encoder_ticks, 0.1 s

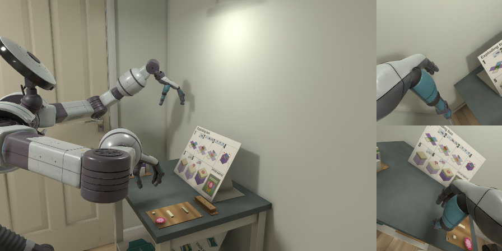R joints 120 54 -95 138 45 -78 81, 600 -109 889, 4 1 -100, 99 13 4, 46, tips 22 25 153, 33 91 154, 9 91 154. L joints 116 49 -47 81 62 -92 21, 874 410 1179, 0 0 -100, -100 0 0, 119, tips 22 14 152, 30 -130 154, 6 -130 154. Torso joints 353. Base. Camera 351 -1244 1400, 35 91 -21, 93 -36 2
3414,2668,968,3613,2561,1158,2975,46,22,25,153,33,91,154,9,91,154,3368,2608,1519,2969,2757,997,2282,119,22,14,152,30,-130,154,6,-130,154,353,0,0,2048

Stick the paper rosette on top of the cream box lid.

3414,2755,960,3622,2564,1212,2913,47,22,24,153,33,92,154,9,91,154,3369,2607,1518,2968,2756,996,2281,119,22,14,152,30,-130,154,6,-130,154,352,0,0,2048
